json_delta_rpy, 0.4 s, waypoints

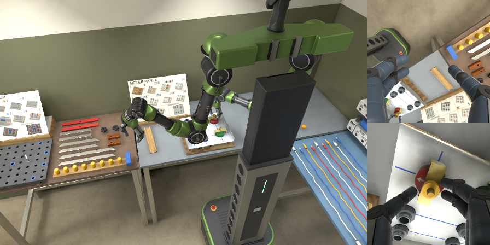R 483 55 114, 0 0 -100, -91 -42 0, 37, tips 0 -27 145, 12 27 147, -12 27 147. L 151 635 379, 0 0 -100, 67 74 0, 64, tips 0 41 145, 12 -40 146, -12 -40 146. Base. Camera -908 614 1423, 71 -17 -68, -25 -97 -2

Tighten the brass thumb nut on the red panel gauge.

{"right": {"position": {"x": -1.2, "y": 0.2, "z": -1.4}, "rotation": {"roll": -0.2, "pitch": 0.3, "yaw": -6.1}, "grip": 0.15, "thumb": {"thumb_x": 0.0, "thumb_y": 10.6, "thumb_z": -0.8}, "index": {"index_x": 0.0, "index_y": -9.8, "index_z": -1.0}, "middle": {"middle_x": 0.0, "middle_y": -10.3, "middle_z": -1.0}}, "left": {"position": {"x": -0.1, "y": -0.1, "z": 0.0}, "rotation": {"roll": -0.1, "pitch": 0.0, "yaw": 0.0}, "thumb": {"thumb_x": 0.0, "thumb_y": 0.3, "thumb_z": 0.0}, "index": {"index_x": 0.0, "index_y": 0.2, "index_z": 0.0}, "middle": {"middle_x": 0.0, "middle_y": 0.2, "middle_z": 0.0}}, "base": {"forward": 0.1, "left": 0.0, "turn_left": 0.0}}
